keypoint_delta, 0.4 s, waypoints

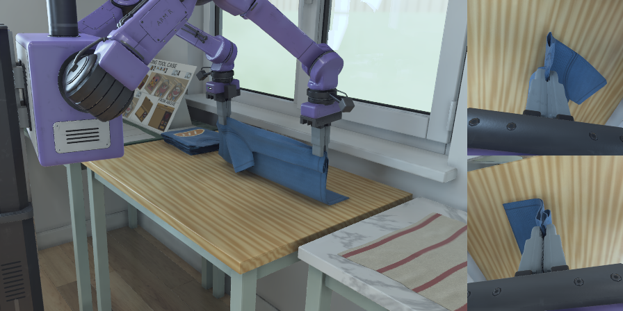R 220 312 1055, 7 100 6, -78 9 -62, 6. L -21 312 1357, 6 100 5, 78 -8 63, 4. Base. Camera 1243, 1 30 95, 100 -2 0

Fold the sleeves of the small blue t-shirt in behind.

R472521477509497509517499515 L476520482505498504498500498 B500500500
